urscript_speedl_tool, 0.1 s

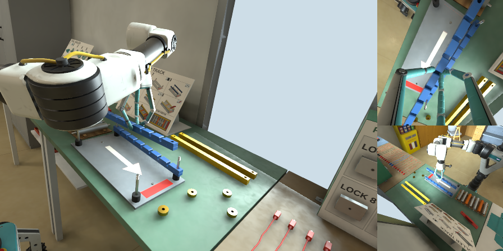R -134 318 689, 1 100 1, 67 -1 74, 9, tips 0 -22 198, 3 4 200, -3 5 195. Base. Camera 453, 6 38 92, 99 -16 0

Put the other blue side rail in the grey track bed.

speedl(in_tool([0.004, -0.204, 0.005, -0.03, 0.00, -0.03]), a=5)
rq_move(196)
set_thumb([0.000, 0.000, 0.000])
set_index([0.000, 0.000, 0.000])
set_middle([0.000, 0.000, 0.000])
set_base([0.000, 0.000, 0.00])
